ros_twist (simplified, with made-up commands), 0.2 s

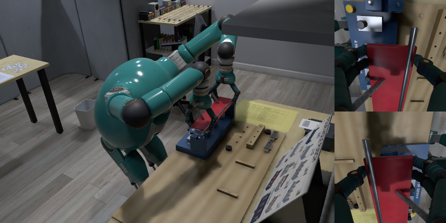R 419 -123 179, 0 -1 -100, -100 0 0, 70, tips 0 -46 145, 12 41 147, -12 41 147. L 418 114 176, 1 -1 -100, 100 0 1, 70, tips 0 45 145, 12 -42 147, -12 -42 147. Base. Camera 886 -1003 852, -50 70 -52, 84 54 -7

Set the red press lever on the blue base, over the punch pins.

right_twist: {linear: {x: -0.123, y: 0.115, z: -0.070}, angular: {x: -0.02, y: -0.03, z: 0.02}}
right_gripper: {position: 0.055}
right_thumb: {thumb_x: 0.000, thumb_y: 0.000, thumb_z: 0.000}
right_index: {index_x: 0.000, index_y: 0.000, index_z: 0.000}
right_middle: {middle_x: 0.000, middle_y: 0.000, middle_z: 0.000}
left_twist: {linear: {x: -0.120, y: 0.112, z: -0.076}, angular: {x: -0.02, y: -0.04, z: 0.00}}
left_gripper: {position: 0.055}
left_thumb: {thumb_x: 0.000, thumb_y: 0.000, thumb_z: 0.000}
left_index: {index_x: 0.000, index_y: 0.000, index_z: 0.000}
left_middle: {middle_x: 0.000, middle_y: 0.000, middle_z: 0.000}
cmd_vel: {linear: {x: 0.000, y: 0.000}, angular: {z: 0.00}}
